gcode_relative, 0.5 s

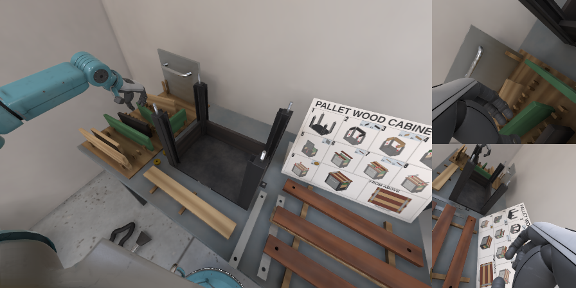R 399 -499 339, 0 0 -100, 64 76 0, 19, tips 17 23 106, 17 71 107, 6 44 74. L 571 517 178, 4 30 -95, -98 18 1, 25, tips 15 -27 124, 23 -67 126, 7 -67 125. Base. Head 20 49. Camera 170 27 561, 62 23 -75, 35 -94 0

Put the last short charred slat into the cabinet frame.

T1 G91 G1 X0.0 Y0.0 Z0.0 A0.0 B0.0 C0.0 S19.8
T2 G91 G1 X8.7 Y68.0 Z-63.2 A1.8 B-0.9 C1.3 S25.4
